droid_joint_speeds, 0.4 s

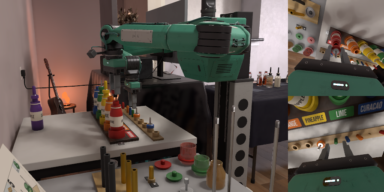R joints 82 24 -98 114 -101 83 -89, 457 -30 69, 0 0 -100, 0 -100 0, 44. L joints 90 44 -86 99 91 -94 65, 601 222 195, -1 0 -100, 17 -99 0, 30. Torso joints 620. Base. Camera 824 1175 368, -33 -92 -20, -94 34 -1

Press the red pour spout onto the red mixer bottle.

[-0.05, -0.01, -0.04, -0.03, -0.06, -0.04, -0.01, 0.71, -0.04, 0.00, -0.01, 0.00, -0.03, 0.03, 0.00, 1.00, 0.000, 0.000, 0.000, 0.000]
